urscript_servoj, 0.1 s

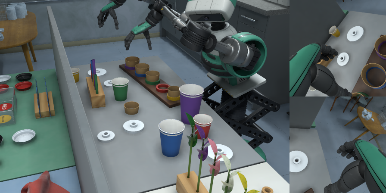R joints 142 58 -93 97 -107 105 -107, 580 -334 1028, -1 0 -100, 73 -69 -1, 85, tips 15 -3 125, 21 97 125, 4 97 125, -12 98 122, -28 97 106. L joints 134 10 -85 100 79 -83 71, 476 -134 966, 3 2 -100, -93 37 -2, 95, tips 15 9 124, 21 -102 125, 3 -101 125, -12 -103 122, -28 -101 104. Torso joints 101. Base. Camera 922 1284 1495, -28 -83 -48, -95 32 0
servoj([2.4723, 1.0192, -1.6189, 1.6942, -1.8745, 1.8378, -1.8689]) # right
rq_move(28) # right
set_thumb([0.015, -0.003, 0.125]) # right
set_index([0.021, 0.097, 0.125]) # right
set_middle([0.004, 0.097, 0.125]) # right
set_ring([-0.012, 0.098, 0.122]) # right
set_little([-0.028, 0.097, 0.106]) # right
servoj([2.3403, 0.1732, -1.4788, 1.7536, 1.3851, -1.4507, 1.2438]) # left
rq_move(2) # left
set_thumb([0.015, 0.009, 0.124]) # left
set_index([0.021, -0.102, 0.125]) # left
set_middle([0.003, -0.101, 0.125]) # left
set_ring([-0.012, -0.103, 0.122]) # left
set_little([-0.028, -0.101, 0.104]) # left
set_torso([0.101])
set_base([0.000, 0.000, 0.0000])

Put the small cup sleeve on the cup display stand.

servoj([2.4401, 0.9768, -1.5967, 1.7501, -1.8469, 1.7984, -1.8562]) # right
rq_move(27) # right
set_thumb([0.015, -0.004, 0.125]) # right
set_little([-0.028, 0.099, 0.106]) # right
servoj([2.3781, 0.2971, -1.4473, 1.8341, 1.4241, -1.5608, 1.3178]) # left
set_thumb([0.015, 0.008, 0.124]) # left
set_middle([0.003, -0.102, 0.125]) # left
set_ring([-0.012, -0.102, 0.122]) # left
set_base([0.000, 0.000, 0.0003])
